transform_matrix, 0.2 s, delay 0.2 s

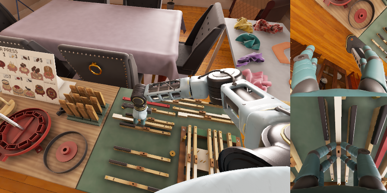R 462 -161 50, 0 0 -100, 79 -61 0, 8, tips 19 -12 131, 19 12 131, -19 11 131, -19 -11 131. L 339 408 371, 0 0 -100, 0 -100 0, 112, tips 19 66 131, 19 -66 131, -19 -66 131, -19 66 131. Base. Camera 122 -29 730, 56 -25 -79, -41 -91 0
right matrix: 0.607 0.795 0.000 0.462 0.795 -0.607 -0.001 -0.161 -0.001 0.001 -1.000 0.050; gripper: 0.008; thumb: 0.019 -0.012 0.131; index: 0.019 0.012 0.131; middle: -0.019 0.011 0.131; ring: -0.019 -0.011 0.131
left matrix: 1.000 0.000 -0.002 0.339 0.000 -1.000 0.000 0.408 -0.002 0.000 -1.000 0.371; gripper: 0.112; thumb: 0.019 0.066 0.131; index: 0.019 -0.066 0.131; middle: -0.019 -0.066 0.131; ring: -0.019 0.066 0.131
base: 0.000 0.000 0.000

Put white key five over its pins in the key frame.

right matrix: 0.333 0.943 -0.001 0.413 0.943 -0.333 0.001 -0.189 0.001 -0.001 -1.000 0.121; gripper: 0.000; thumb: 0.019 -0.007 0.129; index: 0.019 0.002 0.127; middle: -0.019 0.003 0.127; ring: -0.019 -0.003 0.127
left matrix: 1.000 0.000 -0.002 0.339 0.000 -1.000 0.001 0.408 -0.002 -0.001 -1.000 0.371
